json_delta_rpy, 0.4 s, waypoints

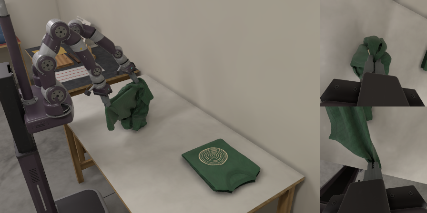R 320 -161 287, 17 2 -99, 53 -85 7, 3. L 579 48 278, 40 -10 -91, 18 -97 18, 7. Base. Camera -61 -1682 1137, 36 79 -50, 89 -45 -6

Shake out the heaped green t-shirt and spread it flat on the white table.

{"right": {"position": {"x": -0.9, "y": -1.1, "z": -0.1}, "rotation": {"roll": -0.2, "pitch": 0.3, "yaw": -0.1}, "grip": 0.05}, "left": {"position": {"x": 1.0, "y": 0.4, "z": 0.3}, "rotation": {"roll": 0.2, "pitch": -0.3, "yaw": 0.1}, "grip": 0.05}, "base": {"forward": 0.0, "left": 0.0, "turn_left": -12.1}}
